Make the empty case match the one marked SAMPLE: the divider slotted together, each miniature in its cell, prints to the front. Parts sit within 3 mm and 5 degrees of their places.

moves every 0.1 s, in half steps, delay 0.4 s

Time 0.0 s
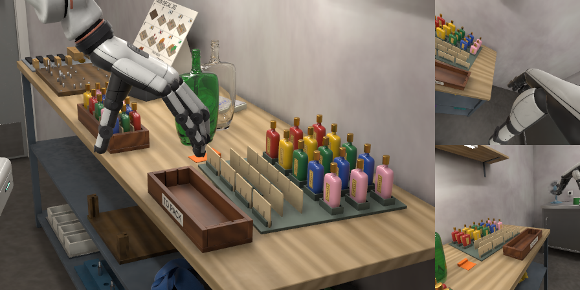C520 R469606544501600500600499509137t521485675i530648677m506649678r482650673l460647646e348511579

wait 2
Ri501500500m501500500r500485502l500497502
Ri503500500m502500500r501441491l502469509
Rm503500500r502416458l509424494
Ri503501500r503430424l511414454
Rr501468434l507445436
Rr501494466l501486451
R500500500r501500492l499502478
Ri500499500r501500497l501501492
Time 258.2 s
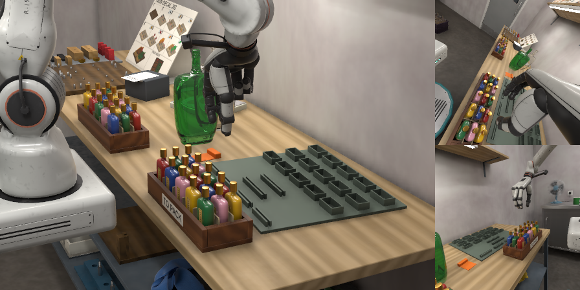C520 R500621623503600501478500598060t521526676i533607678m509607677r486557592l470556582e420511583

hold
R501520496t500505500i500495500m500495500
R502544491500504500500t500511500i500489500m500490500
R502574491500508503500t500511500i500489500m500489500
R499592494502510501500t500510500i500489500m500489500
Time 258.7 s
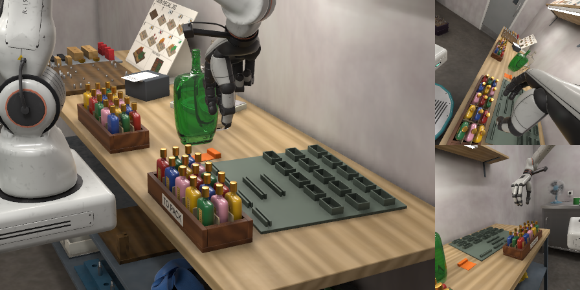C520 R500617623502600500478500598061t521525676i533607678m509607677r486557594l470555584e418511583

R497586500500508500500t500508500i500496500m500496500
R496566505500506500500t500506500i500495500m500496500
R496540505501504498500t500502500i500497500m500497500
R496522502t500502500i500497500
Rm500499500r500500499
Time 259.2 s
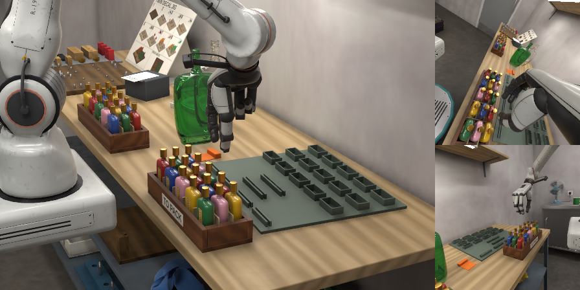C520 R501635622499600500484499599034t521538676i534594678m509593678r486557594l470555584e426512583

R500500500t500500501r500499500
Rt500501500i500499500m500499500
Rt500505499i500497499m500497499r500500498l500501498
R498500499t500501500i501500500m500500501r500501500l500500501
Ri500501500r500500501l500500501
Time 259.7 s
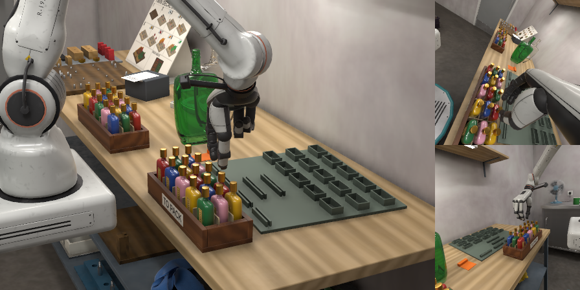C520 R500643623499600501486499599026t521543676i534590678m509590678r486557594l470555584e432513584

Rm500501501r500500501
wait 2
R500522500t500505500i500496500m500494499
R501542498498498499500
R501544498t500505500i500496500m500495500
R500532500t500505500i500496500m500496500
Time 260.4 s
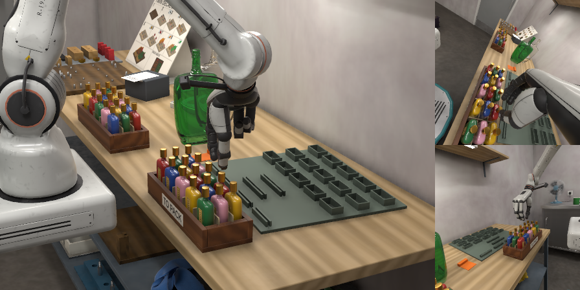C520 R500643623500600501486499599025t521544677i534590678m509589678r486557594l470555585e432513584

R498518499t500505500i500496500m500496500
R498508499t500505500i500496500m500495500
Rt500500499i500496500m500495500
Rt500499500i500495500m500501500
Rt500505499i500499500m500499499
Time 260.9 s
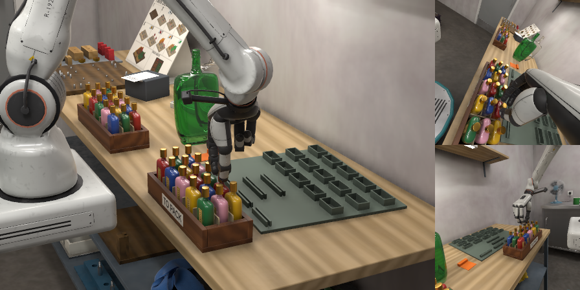C520 R501651623500600500485500599014t521549677i534585678m509583678r486557594l470555585e438515584

R498500499t501511497i499500499m500498498r500500497l500501497
Rt501512497i499500499r500500496l501501496
Rt501509498i499497499r500500496
Rt500507498m500496499r500500496l501501496
R497494500r500500496
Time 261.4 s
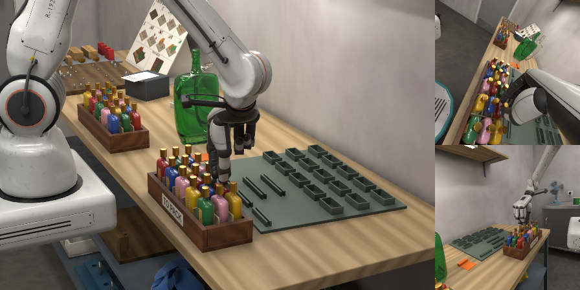C520 R501652623500600500485500599009t522550677i534580678m509579678r486557594l470555585e439515584

R497486500r500501496l501501497
R496472502i499496498r500501496l500501497
R498460503
R498450503m500496498r500501496l500501497
R499444502t500509498m500495498r500501496l500501497
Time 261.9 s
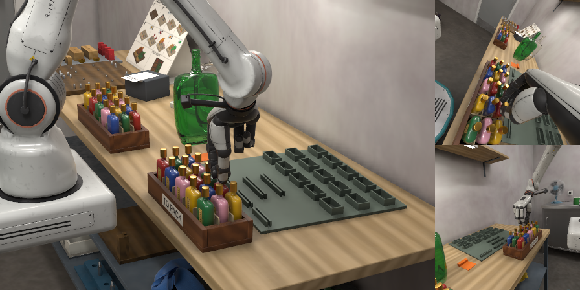C520 R500652623500600500485500599006t522553677i534582678m509580678r486557588l470557579e438515584

R498446499t500510497i499495499l500501497
R501456498t500511497r499502498
R501474498m499494497
R500490500r499502499
hold
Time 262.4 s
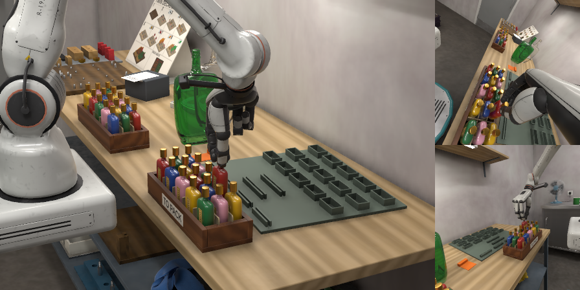C520 R500641623501600500485500599006t522553677i533582678m509580678r486559582l469559574e430512584

hold
hold
hold
hold
hold
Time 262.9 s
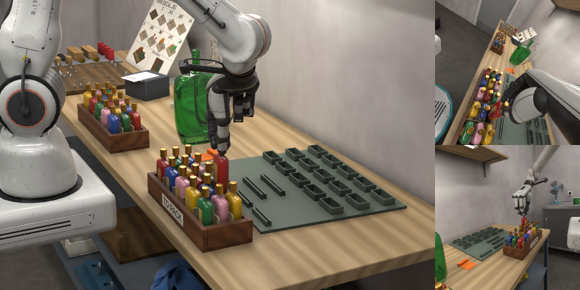C520 R500635623500600500485500599006t522554677i533582678m508579678r486560580l469559573e426512584

R500506497503490500500
R499516494504480501500
R501530496504486501500
R500540497
R497544498
R498544499
R498540499
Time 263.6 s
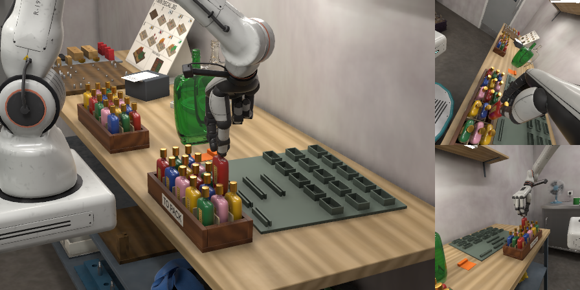C520 R500637623500600502478498597006t522554677i533582678m508579678r486561580l469559572e430512584

R498532499
R498522499
R498516499
hold
hold
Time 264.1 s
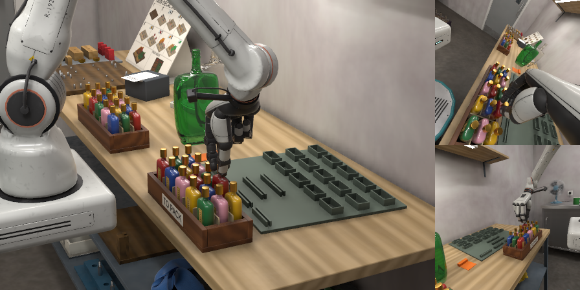C520 R500649623499600502476497597006t522554677i533582678m508579678r486561580l469559572e439515584

R498504499t500507497i499496498m500496498
Rt500503499i500499499m500499499
R498504499t500499500i500501500m500501500
R500506500t500499500i500502500m500501500
R500504500t500498500i500502500m500502500
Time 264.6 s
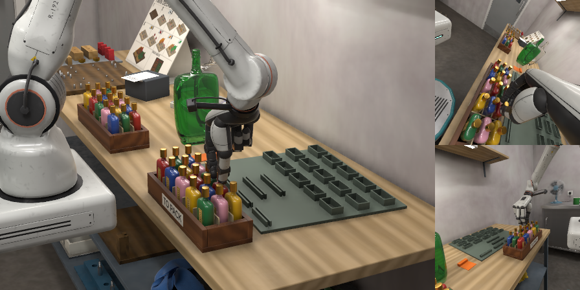C520 R500653623500600503476497597006t522554677i533581678m508579678r486561580l469559572e441516584

R498496499t500498500i500502500m500503500
R498476499t500493500i500505500m500506500r500499502l500499502
R500454503t500489500i500510500m500511500r500498506l500500504
R517434518t500485500i500514500m500515500r500498505l501497507
R532422537t500483500i500517500m500517501r500498510l501499504
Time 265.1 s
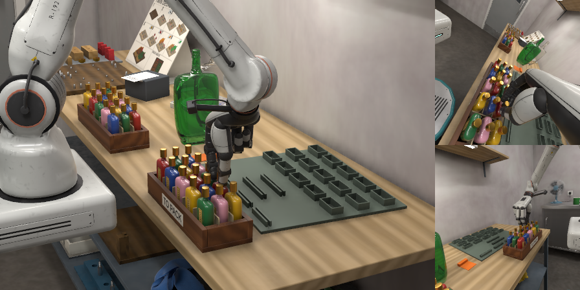C520 R500653623500600503476498597010t522551677i533584678m508581677r486561580l469559572e442516585

R546420552t500485500i500514500m500515501r500499507l501497505
R554422561i500508500r500499506l501499505
R553424563r500500503l501498504
R548428556l501500503
R536442542r500500501
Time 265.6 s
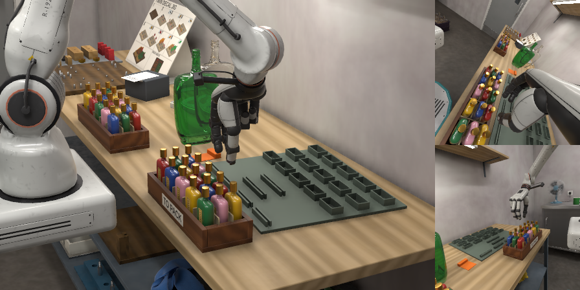C520 R505638628500600503476498597048t522533677i533602678m509601678r486557589l469557579e436514585

R525458529
R513476515
R505488506
hold
R500498500
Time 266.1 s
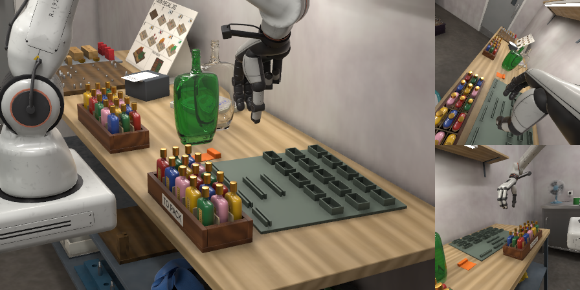C520 R517620643500600502476498597060t522526677i533607678m509607678r486557594l470556584e438515589

hold
R498500499
hold
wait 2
R497498498
hold
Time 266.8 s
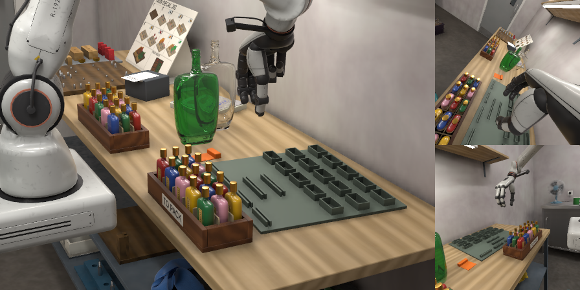C520 R518618645500600503476497597060t522526677i533607678m509607678r486557594l470556584e439515589

hold
hold
hold
hold
hold
hold
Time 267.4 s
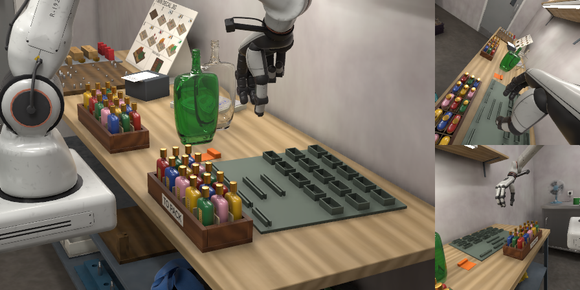C520 R518618644500600503476497597060t522526677i533607678m509607678r486557594l470556584e439515589

hold
hold
hold
hold
hold
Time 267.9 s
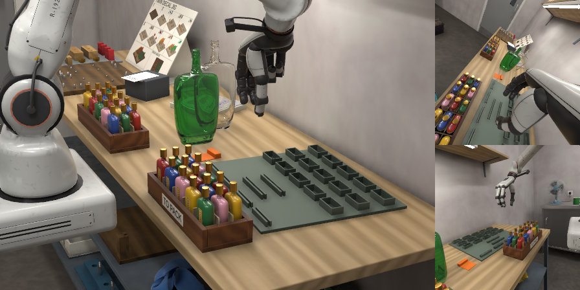C520 R518618644500600503476497597060t522526677i533607678m509607678r486557594l470556584e439515589

done
